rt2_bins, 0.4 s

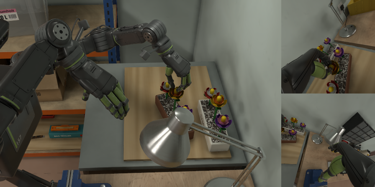R 401 -50 396, 0 0 -100, 97 -25 0, 96, tips 15 -12 123, 21 106 124, 4 106 125, -13 107 122, -28 104 102. L 590 246 201, 0 0 -100, -92 39 0, 10, tips 15 -36 123, 23 -60 124, 6 -62 124, -10 -40 64, -21 -39 58. Base. Camera 567 -610 998, -9 71 -70, 99 13 0

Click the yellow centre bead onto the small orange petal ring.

0 128 128 128 128 128 128 0 128 128 128 128 128 128 128 128 128 128 128 128 128 128 128 127 129 131 128 128 128 255 128 125 129 128 133 129 128 133 129 128 128 129 128 128 129 128 128 128
